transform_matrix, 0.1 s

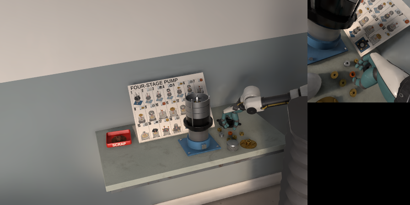R 367 -498 46, -1 0 -100, 87 -49 -1, 30, tips 15 24 124, 24 69 126, 6 69 125, -10 40 66, -22 39 59. Base. Camera 247 947 880, 31 -85 -43, -95 -30 -9
matrix: 0.490 0.872 -0.005 0.367 0.872 -0.490 0.002 -0.498 -0.001 -0.006 -1.000 0.046; gripper: 0.030; thumb: 0.015 0.024 0.124; index: 0.024 0.069 0.126; middle: 0.006 0.069 0.125; ring: -0.010 0.040 0.066; little: -0.022 0.039 0.059
base: 0.000 0.000 0.000

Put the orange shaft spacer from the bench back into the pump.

matrix: 0.487 0.873 -0.001 0.368 0.873 -0.487 -0.003 -0.498 -0.004 0.000 -1.000 0.043; thumb: 0.015 0.024 0.125; middle: 0.006 0.070 0.125; little: -0.021 0.039 0.059
